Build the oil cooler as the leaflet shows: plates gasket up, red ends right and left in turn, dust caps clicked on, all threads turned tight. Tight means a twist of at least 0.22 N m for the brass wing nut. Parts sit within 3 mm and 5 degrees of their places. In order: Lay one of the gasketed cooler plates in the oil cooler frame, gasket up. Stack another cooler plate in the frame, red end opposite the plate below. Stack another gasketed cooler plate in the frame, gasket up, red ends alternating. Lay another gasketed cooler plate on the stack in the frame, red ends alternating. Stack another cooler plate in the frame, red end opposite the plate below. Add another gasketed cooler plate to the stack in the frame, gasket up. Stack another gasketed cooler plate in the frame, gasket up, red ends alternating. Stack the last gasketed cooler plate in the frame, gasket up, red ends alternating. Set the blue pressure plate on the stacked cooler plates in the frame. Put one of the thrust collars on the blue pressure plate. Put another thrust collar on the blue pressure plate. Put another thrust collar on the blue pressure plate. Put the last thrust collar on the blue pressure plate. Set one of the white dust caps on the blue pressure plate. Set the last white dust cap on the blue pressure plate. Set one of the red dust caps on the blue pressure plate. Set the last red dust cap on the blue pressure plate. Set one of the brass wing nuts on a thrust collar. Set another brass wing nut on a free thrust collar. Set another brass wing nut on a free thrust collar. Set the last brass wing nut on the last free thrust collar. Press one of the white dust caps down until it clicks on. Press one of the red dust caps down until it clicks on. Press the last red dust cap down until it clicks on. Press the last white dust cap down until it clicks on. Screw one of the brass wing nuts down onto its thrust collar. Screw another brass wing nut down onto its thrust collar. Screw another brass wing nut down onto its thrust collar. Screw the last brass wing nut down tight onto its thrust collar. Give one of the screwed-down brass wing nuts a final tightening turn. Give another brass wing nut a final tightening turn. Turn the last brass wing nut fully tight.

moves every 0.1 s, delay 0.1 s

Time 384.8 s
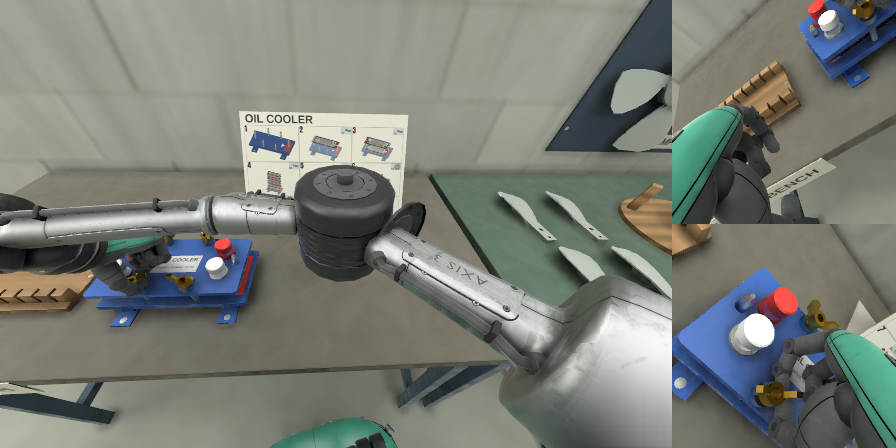C543 R421587307514598489483513598000t517537606i524550606m506545563r490543556l478542551e504535294 L373574258500600500509500400027t516482607i516424608m507457574r490460566l478461560e404578178 E485536

hold
Rt502505498i497496498
R500503499t500501499i498498499
R500504499499500499500t500499500i501500500
Rt500498500i502501500
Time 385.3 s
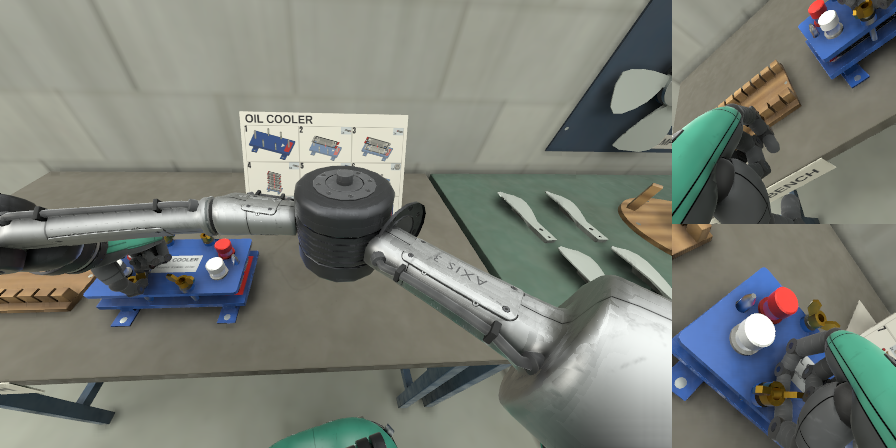C543 R421588307515598489483514598000t517536606i524551607m506545562r490543556l478542551e504535294 L372574258500600500509500400027t516482607i516424608m507457574r490460566l478461560e404578178 E485536

R500503499t500498500i502502500
Rt500497501i501503500
Rt500493500i500511501m500500502r500498503l500499503
Rt500489501i496520501m500499509r500499503
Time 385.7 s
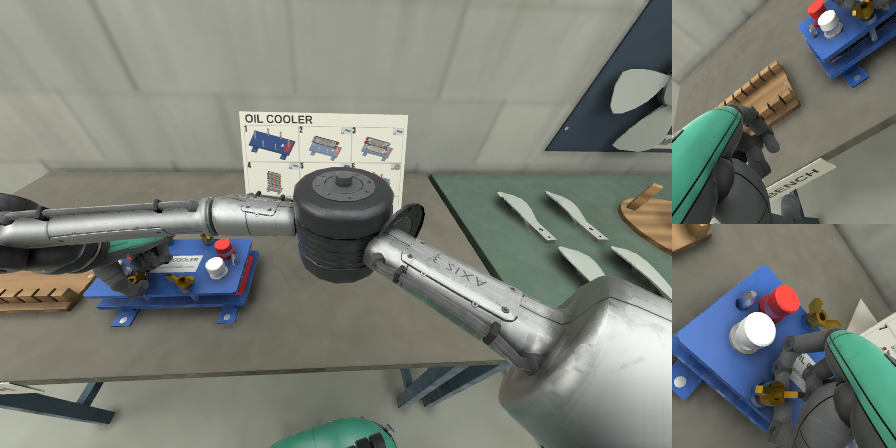C543 R421588307515598488483514598002t517532606i525554606m506545562r490543557l478542551e504535294 L372574258500600500509500400027t516482607i516424608m507457574r490460566l478461560e404578178 E485536

Rt499489501i491523501r500498506l501498506
Rt500492501i493512500m500499514l501499504
Rt500497500i495503500m500501511l500500503
Rm500502511r500500502l500500502
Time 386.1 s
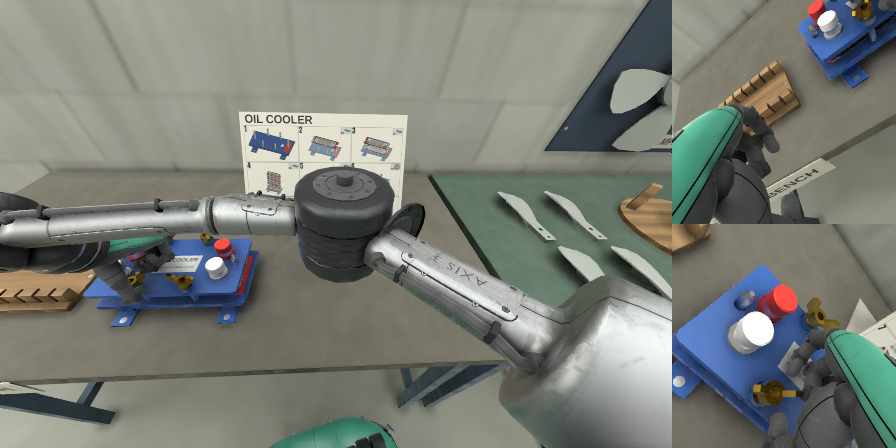C543 R421588307515598488483514598022t517521607i518574607m506543572r490541562l478540557e503535294 L372574258499600500509500400027t516482607i516424608m507457574r490460566l478461560e404578178 E485536

Rm500502510r500500502
R499501499r500500502
Rm501499504r500500502l501500501
Ri500499500m501499501
